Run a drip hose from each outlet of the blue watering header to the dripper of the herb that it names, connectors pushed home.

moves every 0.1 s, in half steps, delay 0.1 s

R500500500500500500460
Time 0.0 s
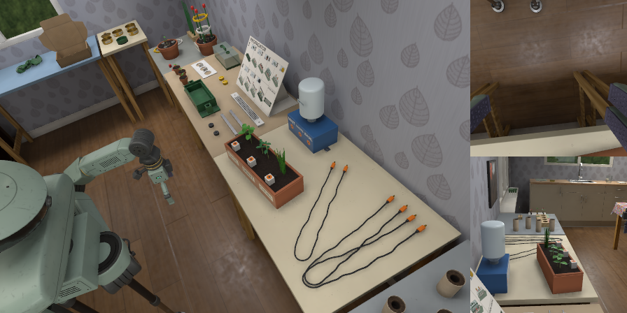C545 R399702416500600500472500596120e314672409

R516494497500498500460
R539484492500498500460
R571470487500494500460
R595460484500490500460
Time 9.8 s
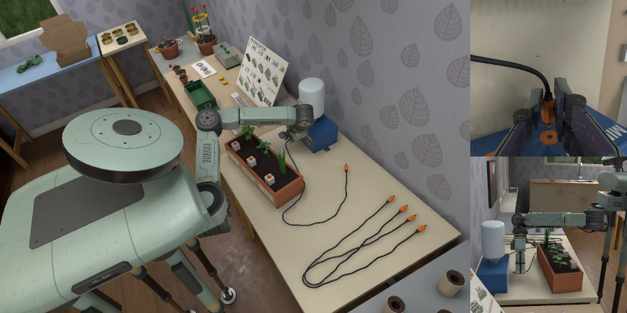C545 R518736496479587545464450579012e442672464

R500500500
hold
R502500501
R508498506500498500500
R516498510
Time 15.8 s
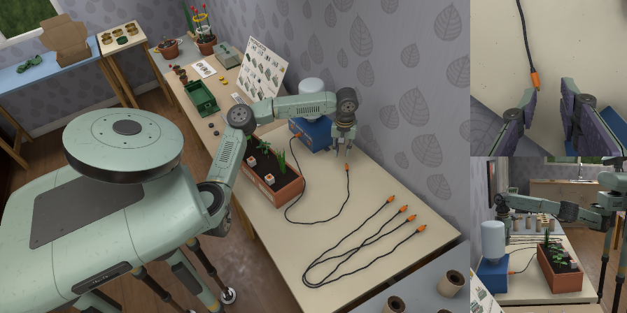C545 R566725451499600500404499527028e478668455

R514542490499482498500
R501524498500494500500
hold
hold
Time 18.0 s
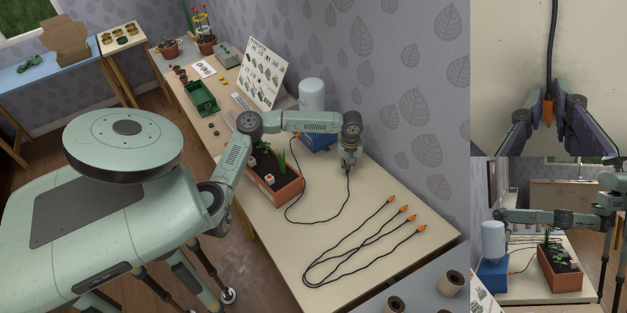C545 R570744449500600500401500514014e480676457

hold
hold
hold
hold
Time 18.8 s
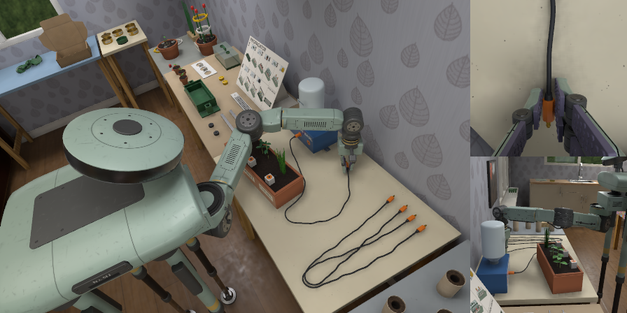C545 R569736449500600498401500512014e479672456

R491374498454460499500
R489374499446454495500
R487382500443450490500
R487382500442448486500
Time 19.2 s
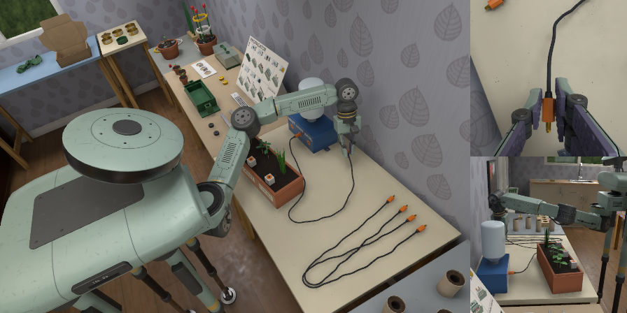C545 R567710448507594466402501483014e474670457

R487384500442448480500e427508526
R487384500442446474500e402514530
R484392503445448469500e390524529
R478404504453452468500
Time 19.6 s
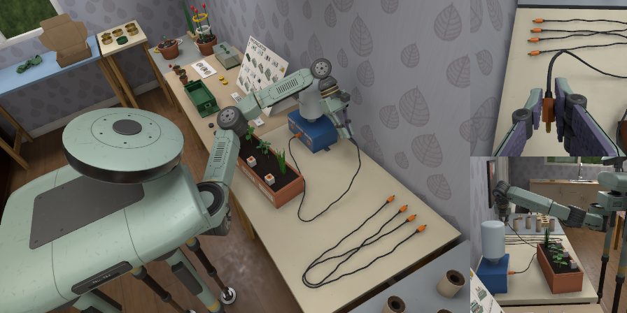C545 R564684448542567439417501444013e456672463

R475426506464460471500
R473448506474472477500
R482474503485484486500
hold
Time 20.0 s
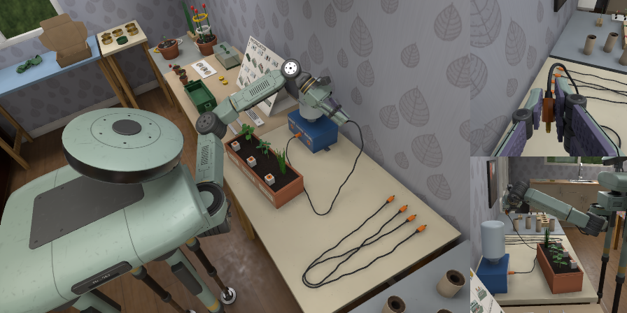C545 R560673449564548440431501427013e439678465

hold
hold
hold
B498500500
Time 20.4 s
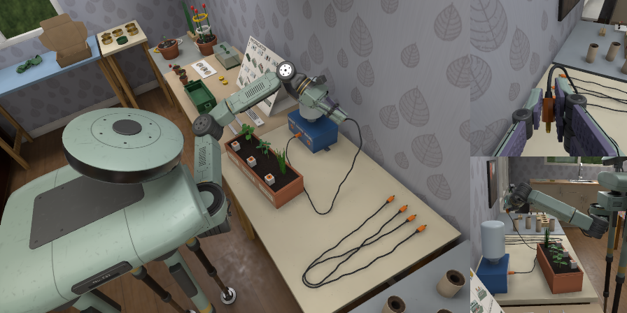C545 R559673449565546440432500427013e438678465

B490500500
B477501500
B464502500
B452502500
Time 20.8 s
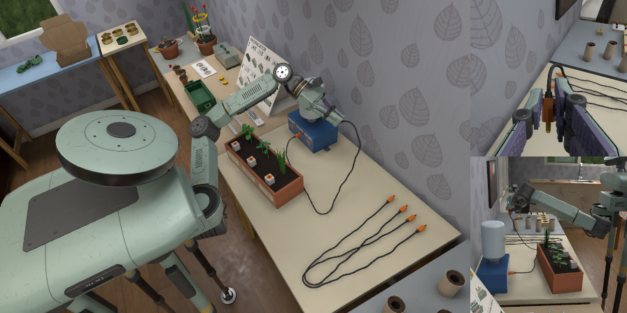C545 R552673446565547440432500427013e431678462

B444503500
B438503500
R498498501 B435503500
B436503500
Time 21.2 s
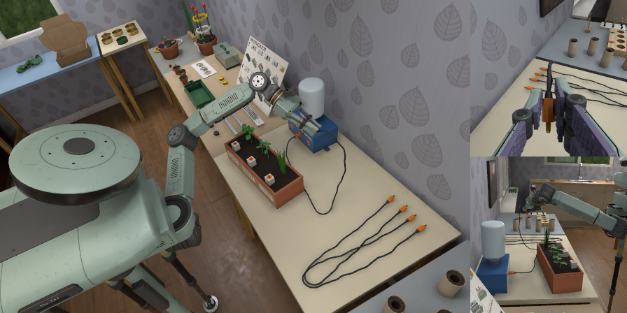C545 R528673437565546440432500427013e407678453

B439503500
B444502500
B453502500
B464502500
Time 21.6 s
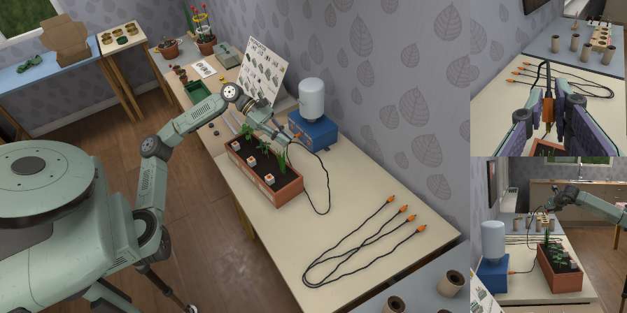C545 R505672429565546440432501427013e385678445

B476501500
hold
hold
hold
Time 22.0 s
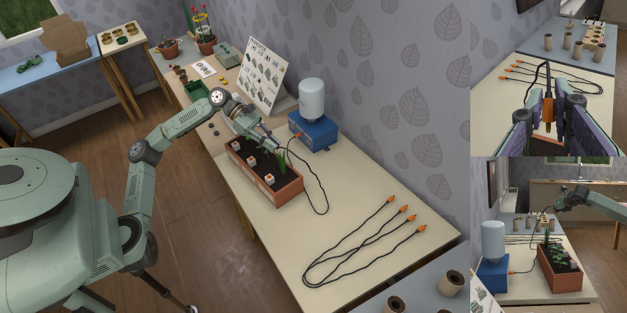C545 R500672426565547440432501427013e379678442

hold
hold
hold
hold
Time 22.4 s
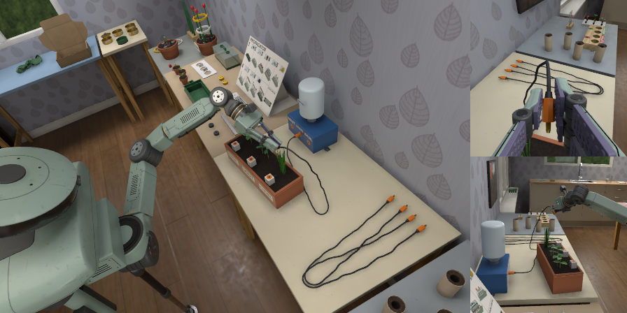C545 R500673427565547440432500427013e379678443

hold
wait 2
R489524503494494495500
R476550505488484487500
R466576510479470473500
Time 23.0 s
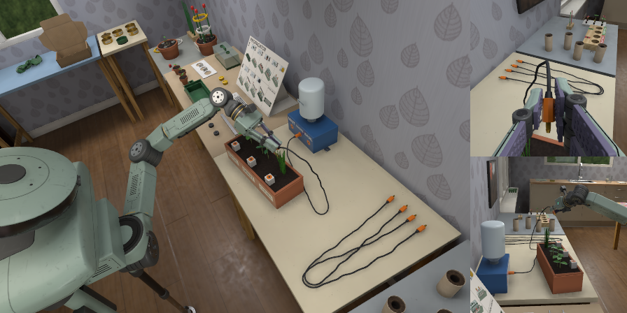C545 R499676427568544441434500425013e373684443

R460588512474460462500
R455594511473454454500
R455592511478456454500
R469578507486470467500e432630441
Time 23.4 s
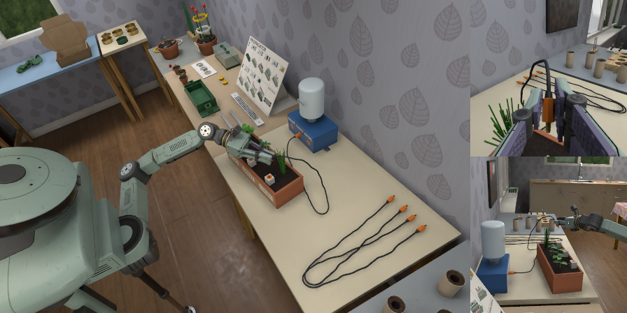C545 R490696430592508462462500407013e348717435

R486560502493484483500e471580461
R498532501e491532484
R500514500e499508496
Re498500501
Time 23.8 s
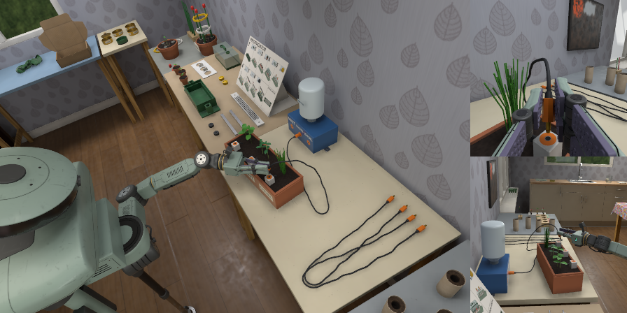C545 R488704430595500469469500405013e344728430

R500500500500500500500
hold
R500500500
R499510498
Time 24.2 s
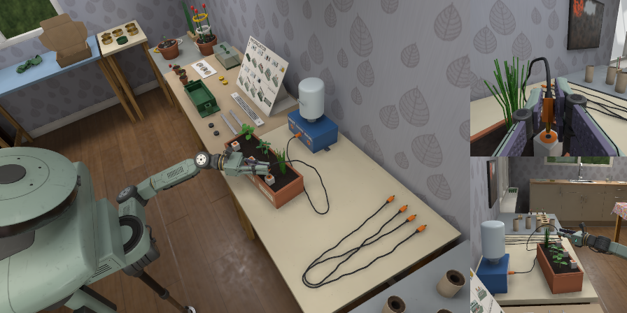C545 R488704430595500469469500405013e344728430

R501520496498500499500
R501522498
R500520500
R500520500501500502500
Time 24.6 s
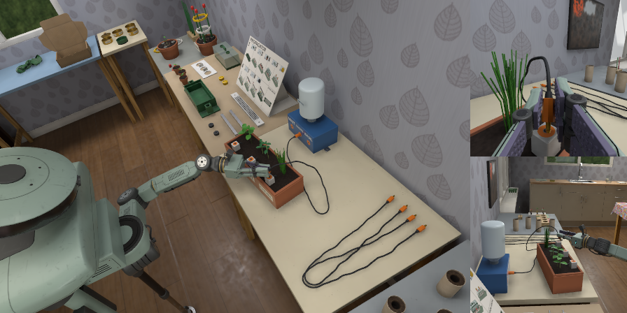C545 R488708430595499469469499405013e344732428

R500520500499500504500
R502524499500502506500
R502532499
R501536502500502508500
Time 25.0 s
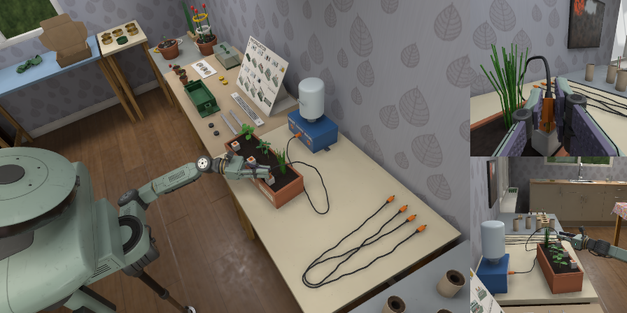C545 R488709429595499469469499405014e345733428

R499536502
R501514502
R503516503
R503516503501500504500
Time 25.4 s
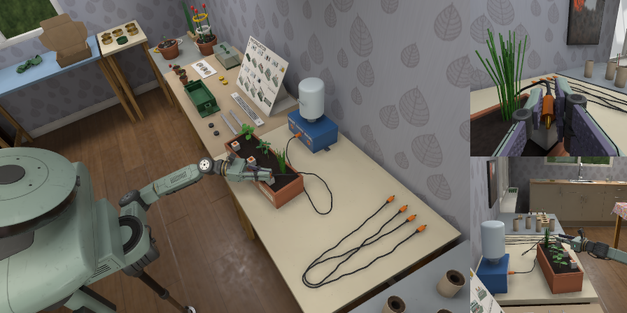C545 R489713429595501468468498405013e345733428

hold
hold
R501510504502500501500
R501504504501498498500
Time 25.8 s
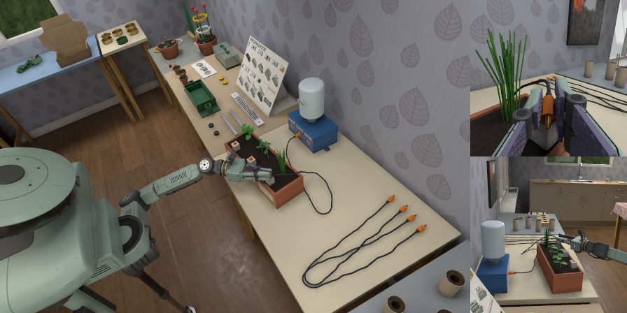C545 R489713429595500468468497405013e345734428

R501502502501498498500
R501500502501500498510
R501498502501500498505
hold
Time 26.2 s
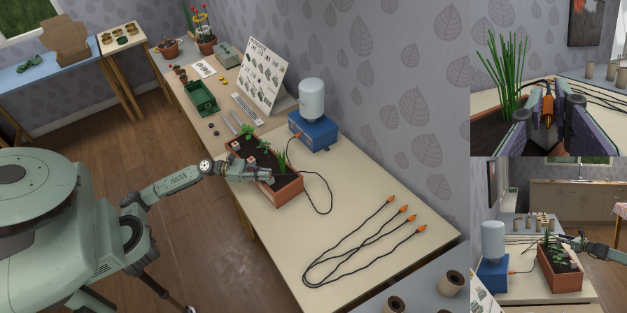C545 R489713430595499469469499405017e345735427

hold
hold
hold
R499498498501500502500
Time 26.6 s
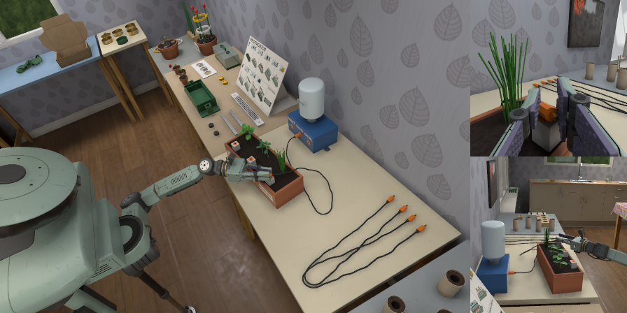C545 R489712430595498469469499405019e345735427

R498494499
R496492499501500502500
R496492501501500502500
R498494501
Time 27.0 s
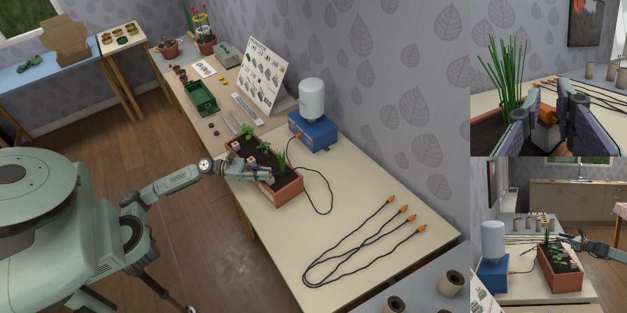C545 R488711429595500469469499405019e344733428

hold
hold
R500500500500500500481
hold
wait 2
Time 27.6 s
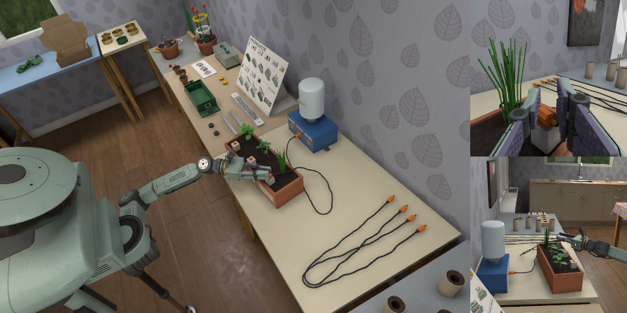C545 R488711429595500469469499405019e344732428

hold
hold
hold
hold
hold
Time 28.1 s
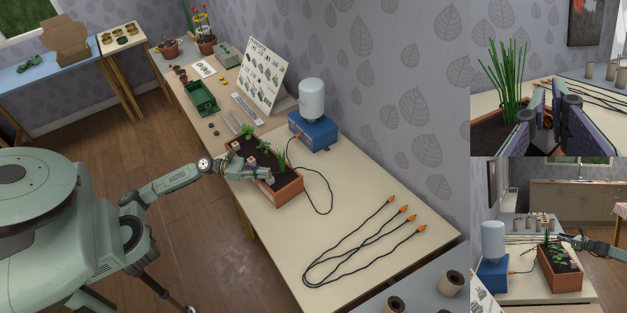C545 R488711429595500469469499405000e344732428

hold
hold
R500494500
R500486500
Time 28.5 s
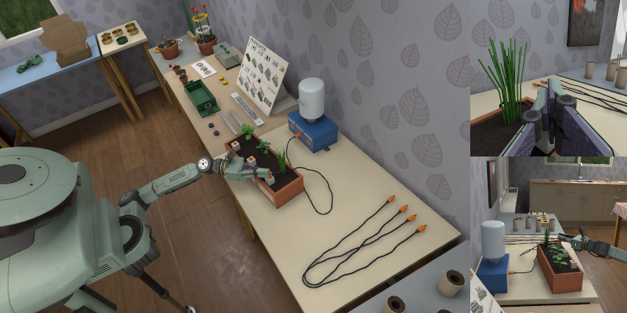C545 R488710429595500469469499405000e344732428

R500480500
R500480500
R500482500
R500486500
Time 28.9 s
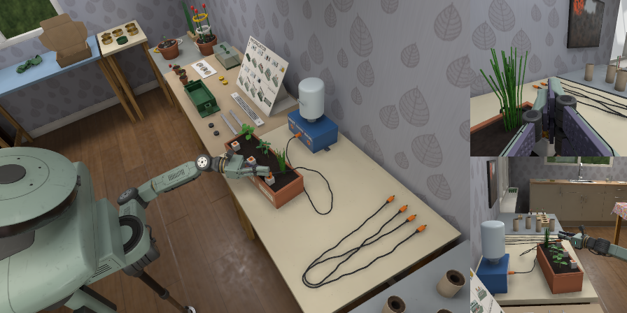C545 R488706429595500469469499405000e344729429

R500492500
R500496500
hold
hold
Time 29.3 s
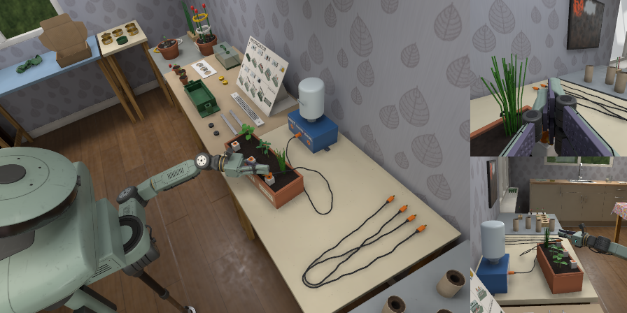C545 R488705429595500469469499405000e344728430

R504486501505498509528
R507474502509496522500
R506476500512494540500e493334533
R506488500514490554500
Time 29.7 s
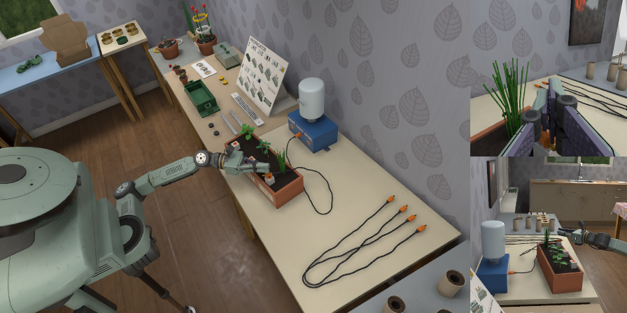C545 R489702430595516472471500404009e343709435

R506496500518488566500e527308513
R504498501519486578500e562332506
R506498506518482587500e597350504
R504496505515480590500e628368501
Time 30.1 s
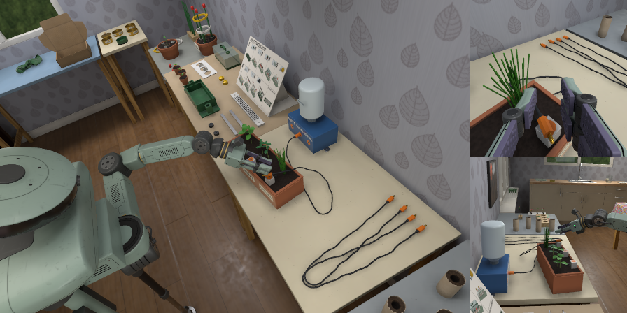C545 R490701430579558483479500402028e355672436

R503494503511480593500e660408504
R503494503508478594500e683450503
R505490503504474589500e689480497
R511488501501464571500e664484482
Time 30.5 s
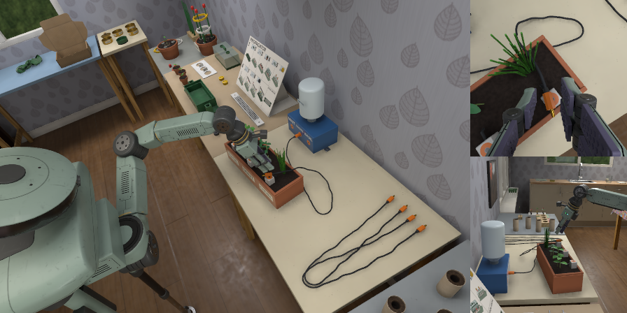C545 R491699431529596498495499400028e389659436

R516492499498458549500e619482472
R515510500497462524500
R511524501498472509500
R503522503
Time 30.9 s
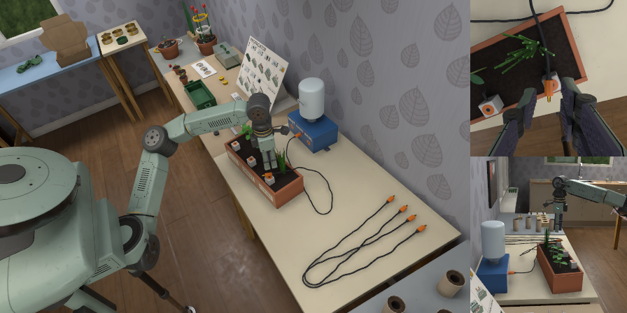C545 R493699431500600500521500402028e405658433

R502508499500496500500
hold
hold
R502522499498506507500
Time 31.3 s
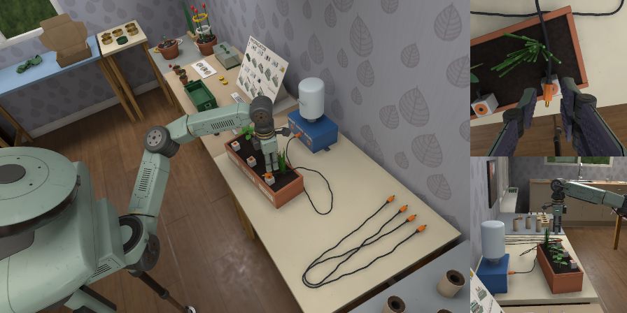C545 R494701431500600500525500403028e406658433

R506540498496510516500
R508548498495512518500
R505540496496510516500
R499532498498506509500
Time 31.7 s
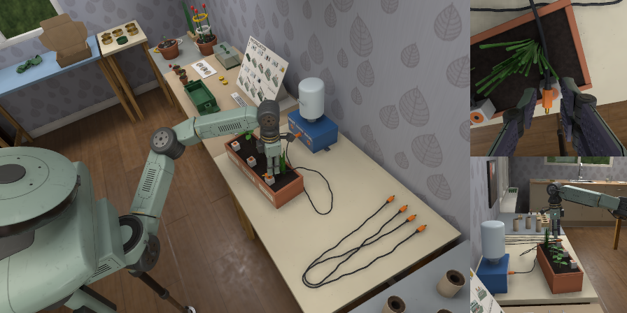C545 R495708431490599498519500402028e413662432

R498528499
R496522501
R498514501
R498506501
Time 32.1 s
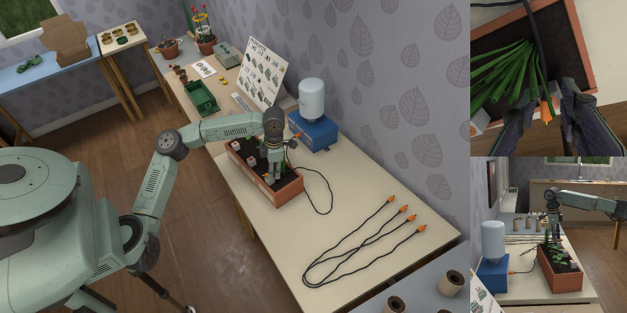C545 R494714431487599498517500401028e413664433

hold
R500502500500500500490
R500502500500500500490
R500502500500500500490
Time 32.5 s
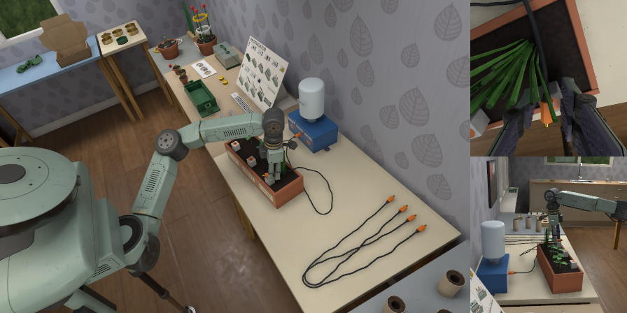C545 R494714431487599498517500401022e412664433

R500502500500500500474
hold
hold
hold
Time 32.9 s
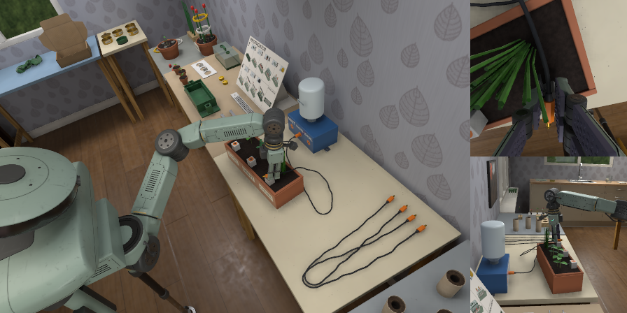C545 R494714430487599497517500401014e413664433

hold
hold
hold
R494484506504502493500
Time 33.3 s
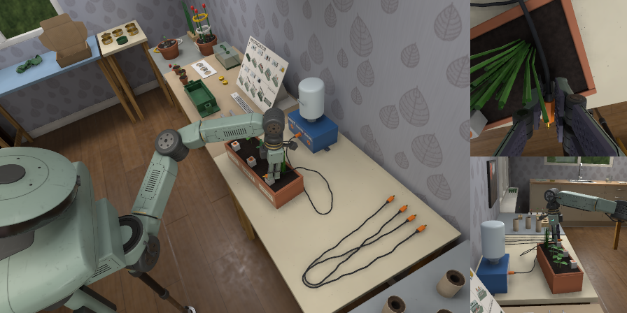C545 R495714430488599497517499401013e413664433

R491470505506506479500
R492466500506514452500
R491474498505520427500
R492478500505524413500
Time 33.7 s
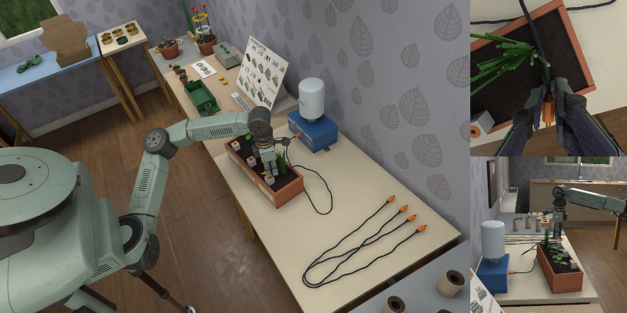C545 R493709431518598502508500400013e393664438

R492480500502524411500
R493482498498526411500
R491480497494526410500
R489480497490526413500
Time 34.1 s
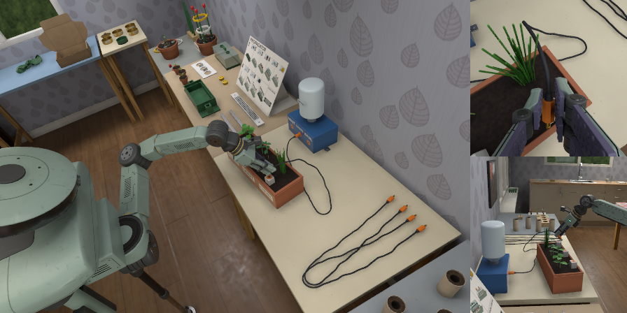C545 R491705430572569493490500401013e361691442

R489482497487524416500e413682462
R487490498484522419500e434664447
R485498500484520426500e469662440
R492510500486516441500e503656441
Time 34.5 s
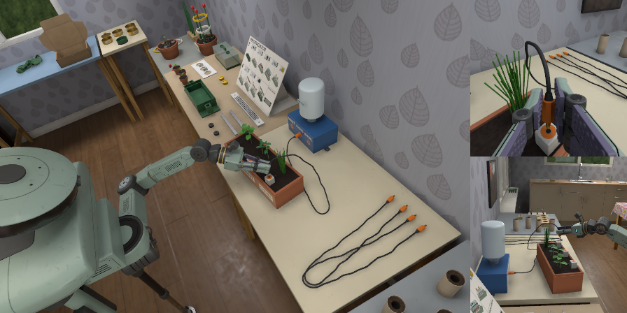C545 R488702430595518474474500403013e348726432

R498520501491512463500
R501518498495506483500
hold
R500502500
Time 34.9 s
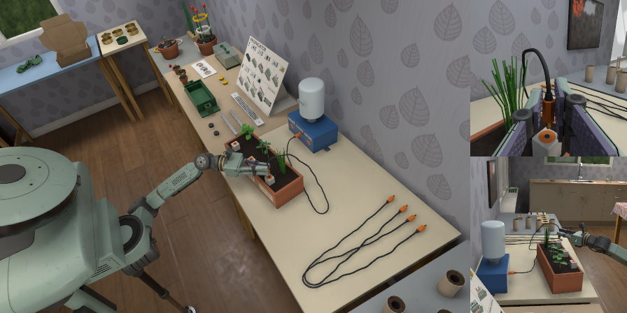C545 R488705429595500469469500405013e351743425

hold
hold
hold
R501504502499502498500
R502510501497502497500
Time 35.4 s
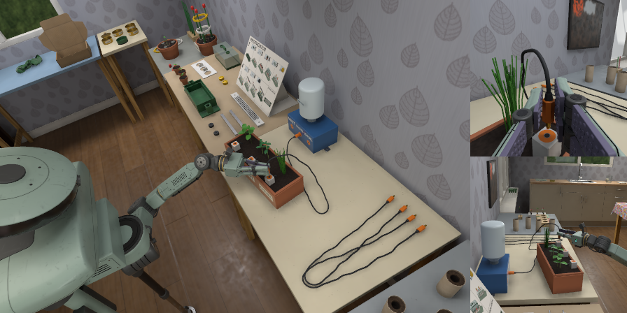C545 R488705430595500469469500405013e351744425

R502518501
R502520499498500499500
R501520502
R500520500501500502500
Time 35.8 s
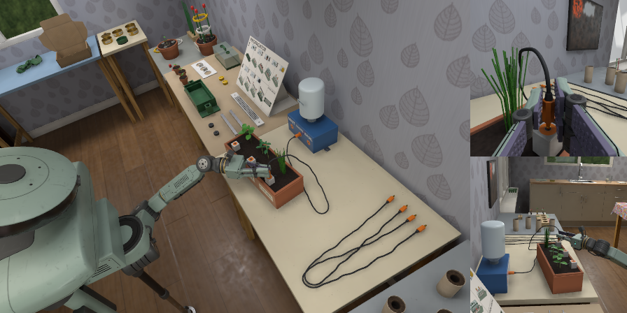C545 R488709430595497468468499405013e352748423

R502520499499500504500
R502524499500500506500
R502528499
R502530501500502508500
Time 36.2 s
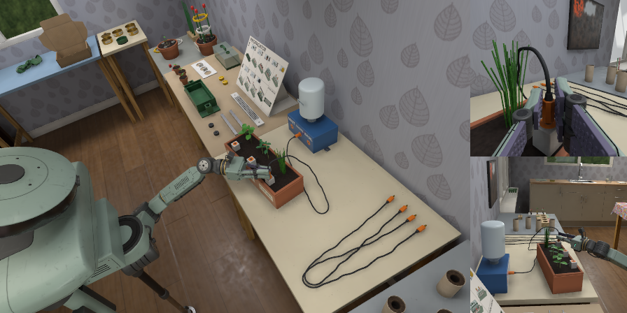C545 R488711430595498469469499405013e352749422

R502528501
R502528501500500506500
R504530501
hold
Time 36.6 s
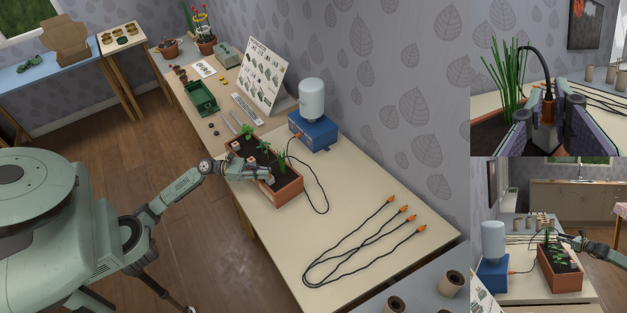C545 R488711430595496469469498405013e352750421

hold
R502518501502502506500
R502508501501502504500
R500502500502500501500
R500498500502500499515
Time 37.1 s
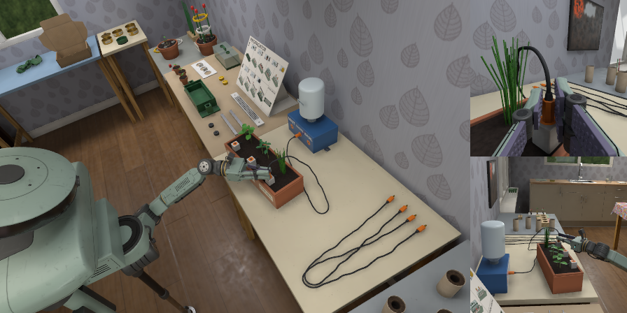C545 R488711430595496469469498405013e352750421

hold
R501496502
R500498500
hold
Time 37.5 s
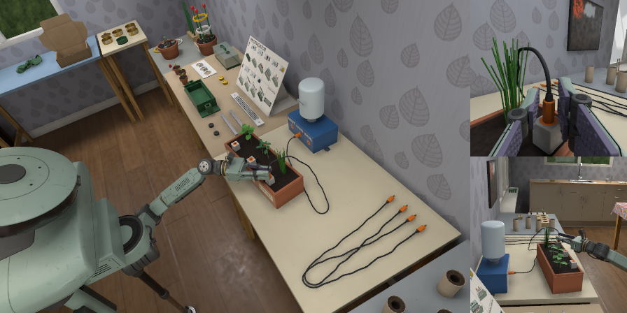C545 R488711430595496469469499405028e352750421

hold
hold
hold
R475494508
R452482514501502504500
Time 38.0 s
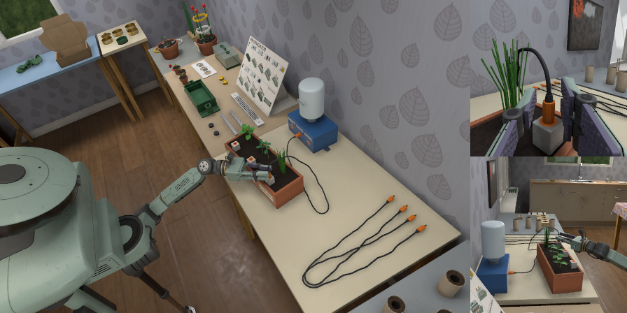C545 R487711430595496469469499405028e351750420

R445450519506508513500
R458422513512520526500
R476410505518532540500
R492412500526540551500
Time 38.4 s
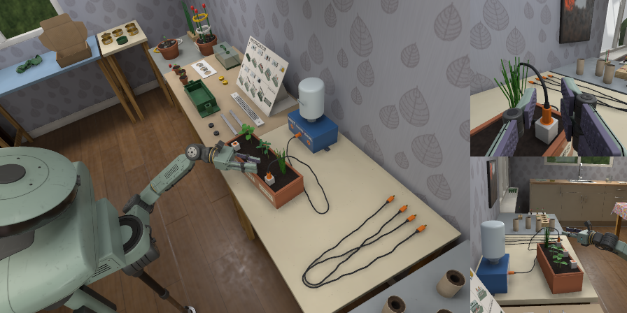C545 R477695433587520455454500411028e348730431

R504416499533546555500
R515422500540548555500
R532442503545550551500
R548460506550550548500
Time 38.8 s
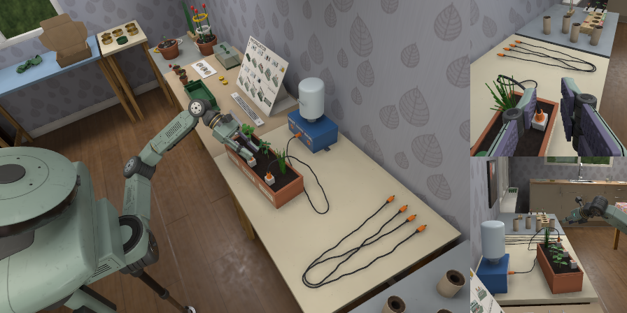C545 R481680434552564443426500433028e371690444

R560480511553550543500
R560498513550544533500
R553506511541538525500
R540508509532528515500
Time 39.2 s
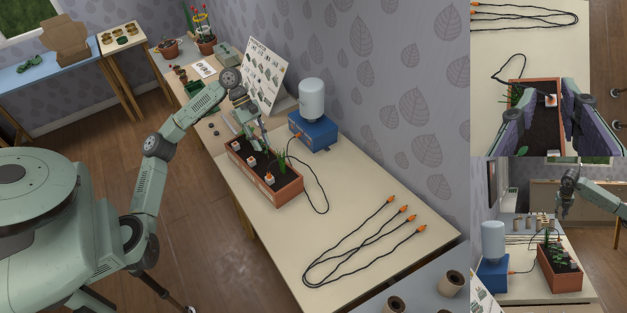C545 R492678435522586454410500456028e403667437

R523508508519516509500
hold
hold
hold
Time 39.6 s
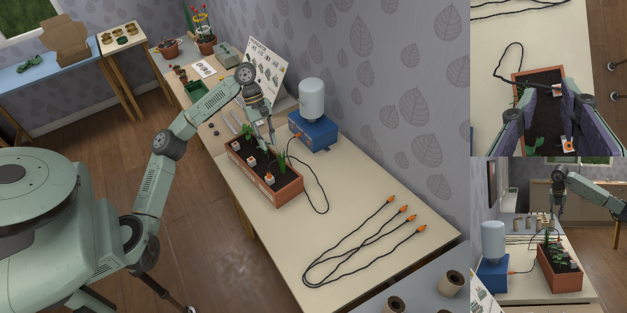C545 R494678436515591460407499463028e409664435

R501502502
hold
B501499500
B504495500
B509488500
B514481500
